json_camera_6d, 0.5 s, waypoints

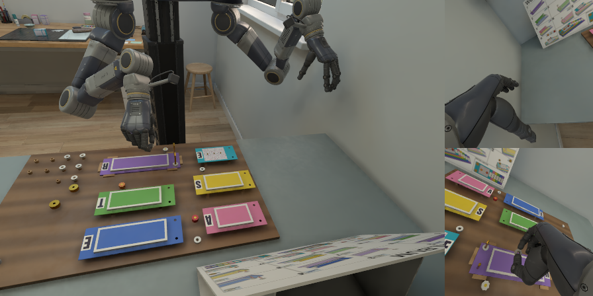R -210 -2 671, 6 79 62, 1 62 -79, 3, tips 18 33 107, 18 59 108, 7 44 68, -10 41 61, -22 40 55. L 309 -223 774, -5 80 59, -56 -52 65, 96, tips 15 12 123, 21 -106 124, 4 -106 125, -13 -107 122, -28 -104 102. Base. Camera 1311, 8 -78 -62
{"right": {"position": [-0.210, -0.002, 0.671], "rotation": [0.998, -0.051, -0.033, 0.006, 0.617, -0.787], "gripper": 0.003, "thumb": [0.018, 0.033, 0.107], "index": [0.018, 0.059, 0.108], "middle": [0.007, 0.044, 0.068], "ring": [-0.010, 0.041, 0.061], "little": [-0.022, 0.040, 0.055]}, "left": {"position": [0.309, -0.223, 0.774], "rotation": [-0.829, 0.298, -0.474, -0.557, -0.518, 0.650], "gripper": 0.096, "thumb": [0.015, 0.012, 0.123], "index": [0.021, -0.106, 0.124], "middle": [0.004, -0.106, 0.125], "ring": [-0.013, -0.107, 0.122], "little": [-0.028, -0.104, 0.102]}, "base": [0.000, 0.000, 0.000]}

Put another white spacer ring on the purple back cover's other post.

{"right": {"position": [-0.154, -0.026, 0.710], "rotation": [0.985, 0.054, -0.165, -0.163, 0.600, -0.783], "gripper": 0.001, "thumb": [0.017, 0.033, 0.105], "index": [0.018, 0.056, 0.107], "middle": [0.006, 0.044, 0.069], "ring": [-0.010, 0.041, 0.060], "little": [-0.021, 0.040, 0.055]}, "left": {"position": [0.309, -0.223, 0.774], "rotation": [-0.829, 0.297, -0.474, -0.557, -0.518, 0.649], "gripper": 0.096, "thumb": [0.015, 0.012, 0.123], "index": [0.021, -0.106, 0.124], "middle": [0.004, -0.106, 0.125], "ring": [-0.013, -0.107, 0.122], "little": [-0.028, -0.104, 0.102]}, "base": [0.000, 0.000, 0.000]}
